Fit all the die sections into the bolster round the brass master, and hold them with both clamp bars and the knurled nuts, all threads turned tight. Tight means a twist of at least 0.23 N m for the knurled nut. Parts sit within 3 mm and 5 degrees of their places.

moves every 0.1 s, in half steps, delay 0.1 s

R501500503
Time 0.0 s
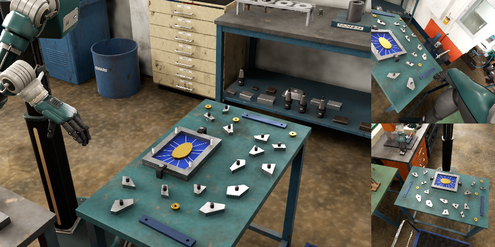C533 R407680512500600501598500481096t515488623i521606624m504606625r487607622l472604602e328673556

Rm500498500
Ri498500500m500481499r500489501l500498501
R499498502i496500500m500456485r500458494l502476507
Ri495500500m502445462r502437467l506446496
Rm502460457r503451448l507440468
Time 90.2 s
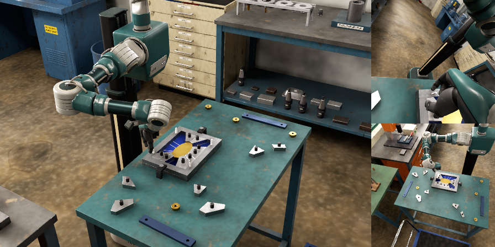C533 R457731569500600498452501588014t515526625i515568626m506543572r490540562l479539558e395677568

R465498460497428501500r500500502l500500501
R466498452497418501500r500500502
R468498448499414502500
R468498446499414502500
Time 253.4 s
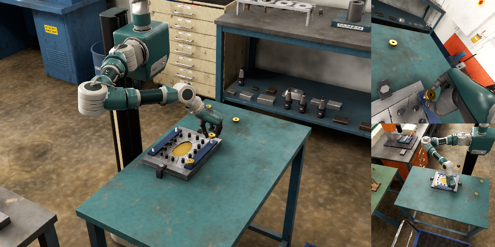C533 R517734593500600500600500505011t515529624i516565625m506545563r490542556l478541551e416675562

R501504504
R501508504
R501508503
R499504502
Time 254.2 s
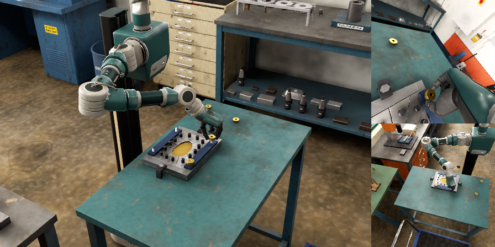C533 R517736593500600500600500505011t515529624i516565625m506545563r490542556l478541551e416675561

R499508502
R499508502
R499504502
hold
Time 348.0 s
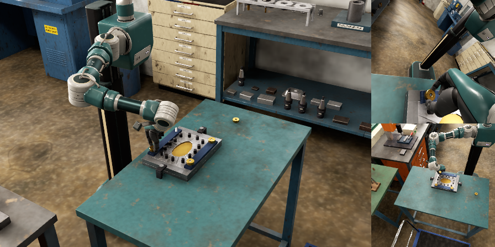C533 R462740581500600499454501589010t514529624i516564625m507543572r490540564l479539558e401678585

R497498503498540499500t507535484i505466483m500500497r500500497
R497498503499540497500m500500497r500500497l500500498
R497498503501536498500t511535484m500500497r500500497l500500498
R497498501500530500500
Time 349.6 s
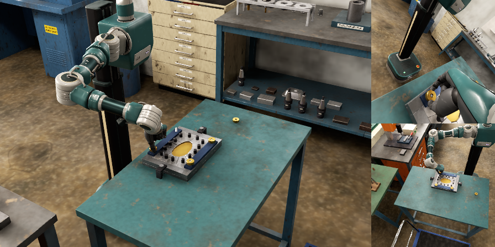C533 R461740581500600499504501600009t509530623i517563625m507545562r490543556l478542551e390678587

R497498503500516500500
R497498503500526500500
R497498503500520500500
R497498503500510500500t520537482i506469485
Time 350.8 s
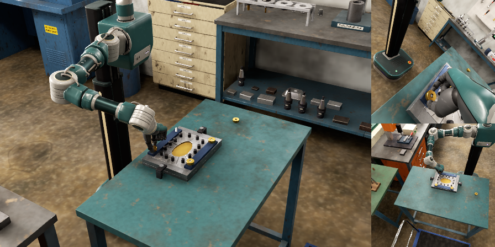C533 R461740581500600500527500596010t511529624i515563625m507545562r490543556l478542551e385677589

R499498502498504499500t506510498i501492498
Rt500499500i500501500
Ri500501500
Rt501498500i500501500
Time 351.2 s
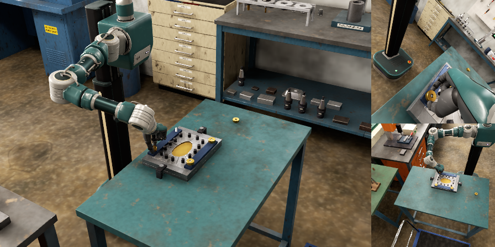C533 R461740581500600499528501596013t510527624i515565625m507545562r490543556l478542551e384677589

Rt501498500i500501500
Rt502494500i500505500m500499502r500499501l500499501
Rt503494500i500508500m500499506r500499502l500500503
Rt503496500r500498506l500499504
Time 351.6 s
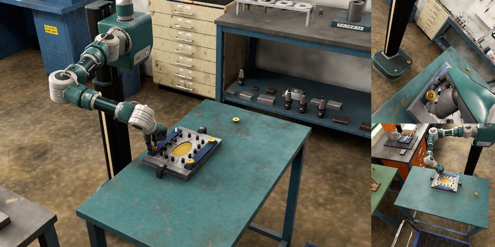C533 R461740581500600499529501596019t512523624i515569625m507545563r490542557l478541552e384677589

Ri500502500m500500506r500499504l501498506
Rt502501500i500499500m499500506r500499507
Rl501500502
Rm500500503r500499503l500500502
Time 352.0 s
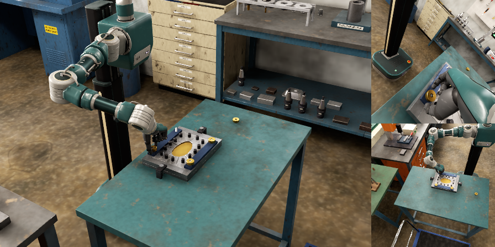C533 R461740581500600499529501596022t515521624i515573625m506544572r490540565l478540558e384677589

Rr500500501
Rm500500501
Rl501499501
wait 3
R499500504
hold
hold
R499498504
hold
hold
R501496503500498500500t500501500i500498500
R504496501500492500500t501507499i501492499m500500499r500500499l500501499
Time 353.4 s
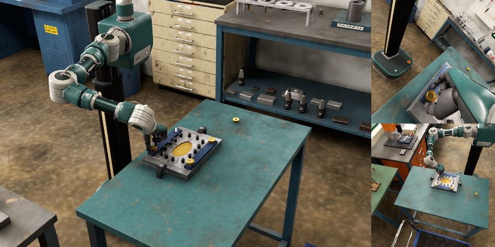C533 R461740581500600499529501596022t515521624i515573625m506544574r490540566l479539560e384677589

R504494501500474500500t500501500i500498500m500500501r500500501
R501494503500454500500t500508499i500492498m500500499r500500499l500500499e541498487
R501498504500442500500t499498501i499503501m500500501r500500501l500500501
R501502504500444500500
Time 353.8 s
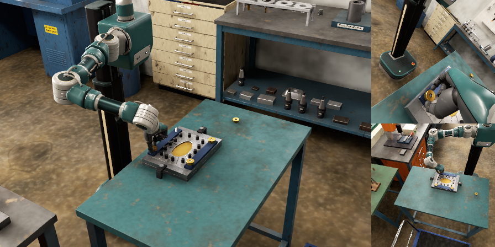C533 R462739581500600499512501599015t515525624i516568625m506544574r490540566l478539559e389677587

R499504504499464502500t500496501
Ri500501500
hold
R499500504
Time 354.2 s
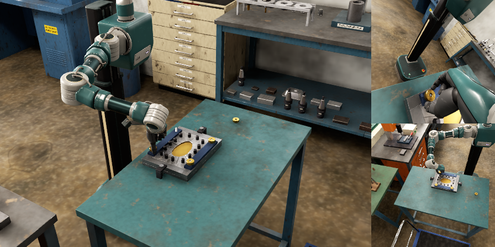C533 R462739581500600499485501599020t515523625i515571626m506544574r490540566l478539560e395677586

Rt500505500i500496500
Rt500507500i500494500
Ri500494500
Rt500501500i500493500
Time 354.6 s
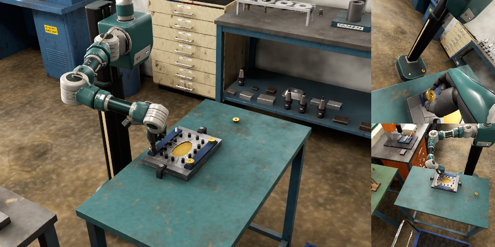C533 R462740581500600499485501599015t515526625i515567626m506544574r490540566l478539560e395677586

Ri500493499
Rt500510497i501491497r500500499l501500499
R499498502t502526492i504479492m500500497r500500497l501500498
Rt504538484i506468484l501500497
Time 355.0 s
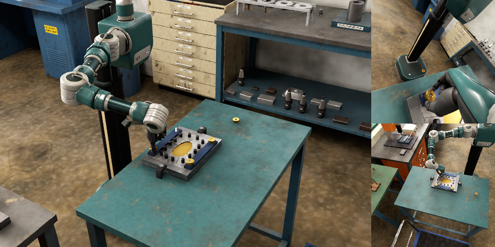C533 R462740581500600499485501599012t515526625i515563626m506544574r490540566l478539560e395677586

Rt505539483i507465482m500500497r500500497
Ri506464481m500500497r500500497l501500497
Rm500500497r500500497
Rt504538482m500500497r500500497l500500498
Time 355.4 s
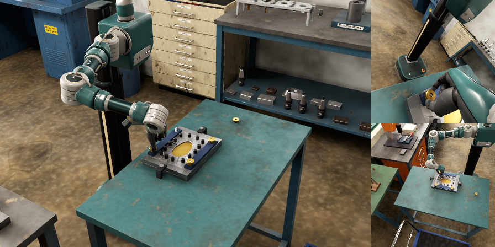C533 R462740581500600499486501599010t515529625i515563625m506544571r490540562l479540556e395677586

Rm500500497r500500497l500500498
R499498504500508500500
R499498504500520500500t504538483m500500497r500501497l500501498
R497498503500530500500
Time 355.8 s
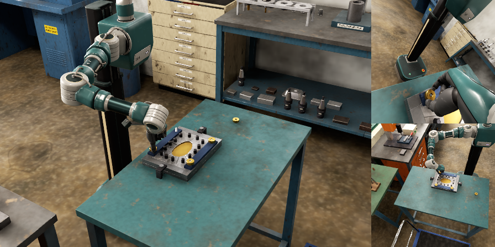C533 R462740581500600499487501599010t515529624i516563626m506544567r490540559l479540554e394677586

R497498503500536500500m500500497l500501498
R497498503500538500500
R497498503498538499500t509538483m500501498r500501499l500501499
R499498504499536497500
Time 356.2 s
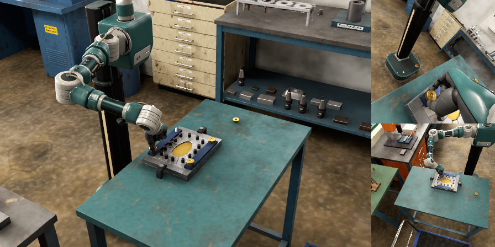C533 R461740581499600500511501599009t510529624i516563626m506544564r490541557l478541551e389677587

R499496504501532498500t513537483r499502499
R499496504500520500500
Rt517537483
hold
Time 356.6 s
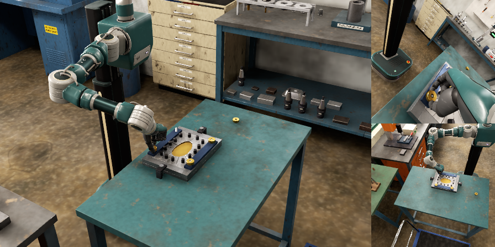C533 R461740581500600500531500595009t506530623i517562625m506545563r490543556l478542551e384676589

Rt518538483i505466482
Rt519538482
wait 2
R501494503t520539482
hold
Rt521539481
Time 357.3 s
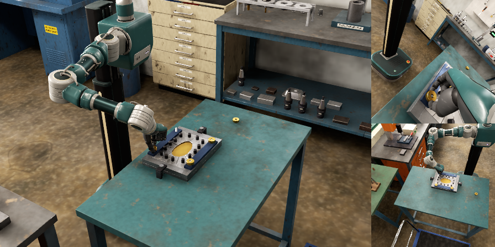C533 R461740581500600500531500595009t508529624i517562625m506545562r490543556l478542551e384676589

hold
hold
R499496504498516499500t521539481
R496496505500526500500
R496496505500522500500
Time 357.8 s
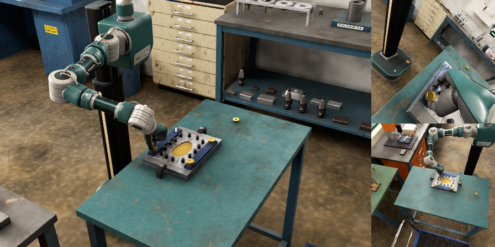C533 R461740581500600499537501593010t509529624i517562625m506545562r490543556l478542551e382676589

R497496503
hold
hold
R499496504500518500500
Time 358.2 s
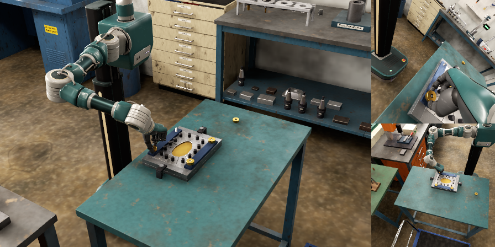C533 R461740581500600500542501591010t508529624i517562625m506545562r490543556l478542551e381676590

R499496504500528500500
R496496505499524497500
R499496504
hold
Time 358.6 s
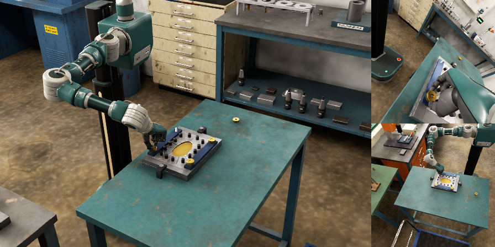C533 R461740581500600500552500585009t506529624i518562625m506545562r490543556l478542551e378675591

hold
R499496504500516500500
R498496506500528500500
R498496506500524500500
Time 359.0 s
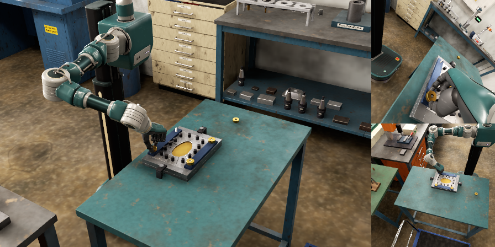C533 R461740581500600500555500583009t506529624i518562625m506545562r490543556l478542551e377675591

hold
Rt526539481i505467483
hold
Rt517531489i503473487
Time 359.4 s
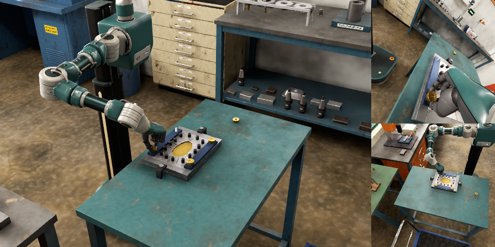C533 R461740582500600500563500578009t503529623i518561625m506545562r490543556l478542551e375675592

Rt508511498i500491497
Rt501500500i501501500
Rt502499500i501502500
Rt502498500i500502500
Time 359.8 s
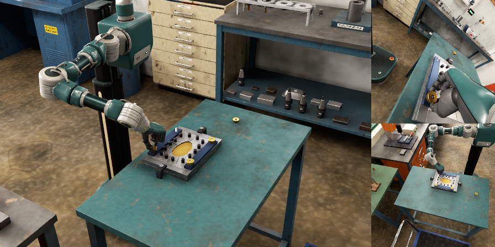C533 R461740582500600500563500578012t501527623i518563625m506545562r490543556l478542551e375675592

Rt502498500i500502500
Rt504494500i500505500m500499502r500499501l500499501
Rt509492501i499511500m500499506r501497503
Rt510495501i498508500r500498506l501498505
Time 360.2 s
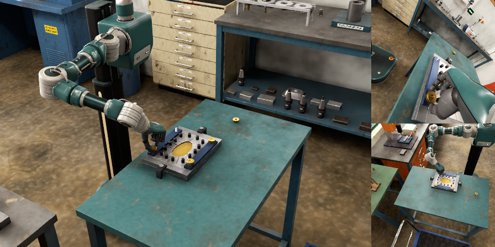C533 R461739582500600500564500577018t505523623i518567625m506544564r490542557l478541551e374675592

Rt507499501i497503500m500500506r500499504l501499503
Rt504501501m500500506r500500503l501498504
R499498502t502502500r500500502l501499503
Rr500500502
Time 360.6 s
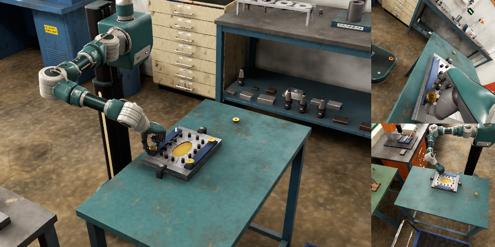C533 R461739582500600500564500577022t514521624i515572625m506544573r490540563l479539557e374675592

Rm500500501r500500502l500500502
Rm500500501r500500502
Rr500500502l500500501
Rr500500502l500501501
hold
hold
R499500504
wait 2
R499500502
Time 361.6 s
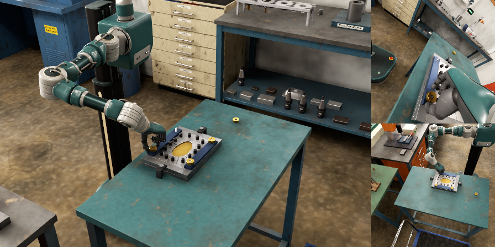C533 R461740582500600500564500577021t514522624i515572625m507544574r490540566l478539559e374675592

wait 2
R499482504t501498500i500502500
R501464504500498500500
R512454513498486499500i500501500
R529460525500468500500
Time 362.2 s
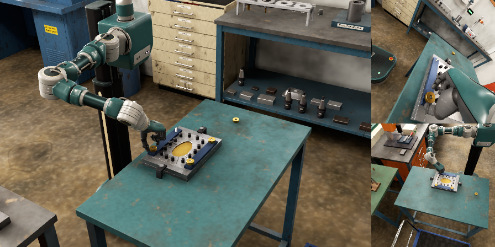C533 R461736582500600500563500577024t515520624i515574625m507544574r490540566l478539559e374674593

R552476540500446500500
R567490551500430500500
R575498559500422500500e622508469
R576500559499418502500e629504478
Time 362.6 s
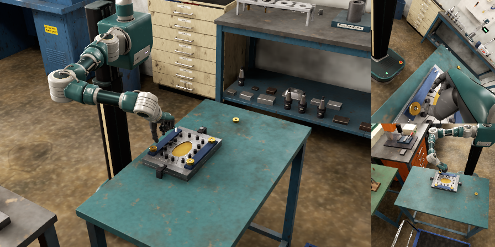C533 R470731589501600500534500594024t515520624i515574625m506544574r490540566l478539559e387676588

R576498561498418499500e636502487
R576500561498418499500
R576498561500418500500
R576500561500416500500
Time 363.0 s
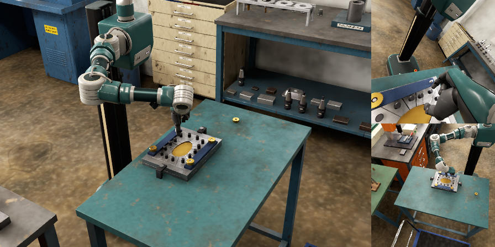C533 R486731600501600499476501597024t515520624i515574625m506544574r490540566l478539559e415677585

R576500561500416500500e637496534
R576500561498418499500e633470543
R577498564498418499500
R576498561498418499500
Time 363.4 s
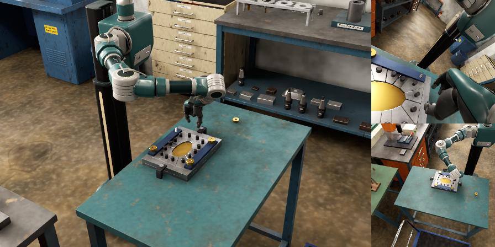C533 R502731613501600500426501567024t515520624i515574625m506544574r490540566l478539559e443675591

R575500563500418500500
R576500561501418498500
R576498561499418497500
R576498561499416497500e593390614
